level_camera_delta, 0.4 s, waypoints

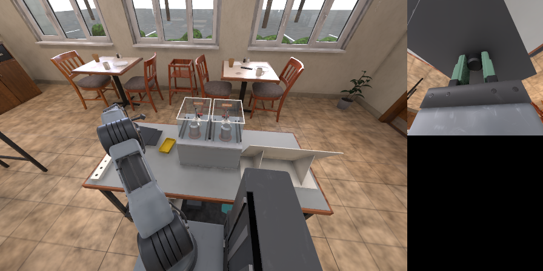R -397 588 620, 15 98 15, 71 0 -70, 27. Base. Head -83 43. Camera 1529, 0 68 73, 100 0 0

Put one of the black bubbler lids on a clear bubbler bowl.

R577383523501496498473
